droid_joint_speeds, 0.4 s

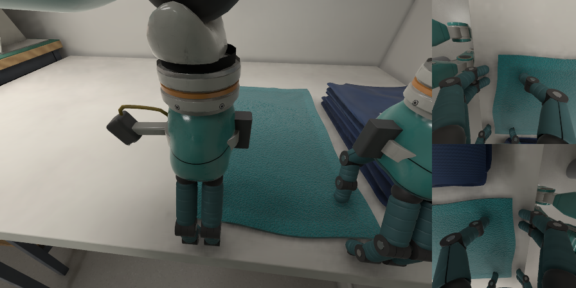R joints 76 57 -84 125 -108 75 86, 332 -146 821, -1 2 -100, -100 0 1, 50, tips 0 -34 145, 12 33 147, -12 33 147. L joints 74 35 -75 114 69 -87 -86, 332 33 822, -1 -1 -100, 100 1 -1, 50, tips 0 34 145, 12 -33 146, -12 -32 146. Torso joints 477. Base. Head 6 40. Camera 193 9 1040, 76 8 -64, 10 -99 0

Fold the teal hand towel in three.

[-0.02, -0.01, -0.01, -0.02, -0.03, -0.01, -0.01, 0.60, 0.000, 0.000, 0.000, 0.000, 0.000, 0.000, 0.000, 0.000, 0.000, -0.02, -0.01, -0.02, -0.02, -0.02, 0.02, -0.01, 0.60, 0.000, 0.000, 0.000, 0.000, 0.000, 0.000, 0.000, 0.000, 0.000, 0.000, 0.000, 0.000, 0.000, 0.00, 0.00]
